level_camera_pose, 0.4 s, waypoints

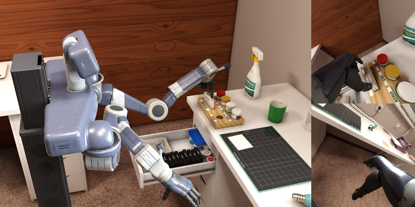R 91 978 894, 2 100 2, 99 -2 -15, 96, tips 15 -12 123, 21 106 124, 4 106 125, -13 107 122, -28 104 102. L 271 895 1541, 22 97 7, 23 2 -97, 48, tips 15 -4 124, 15 -91 126, 6 -43 74, -10 -40 66, -21 -39 59. Base. Camera 1254, 0 53 85, 100 0 0
R523744473502600502599498485096t500500500i500500500m500500500r500500500l500500500 L568724635522597507523502403048t500500500i500500500m500500500r500500500l500500500 B500500500

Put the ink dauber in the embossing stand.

L544724632516599502507501400016t500485499i500513499m500500498r500500499l500500499
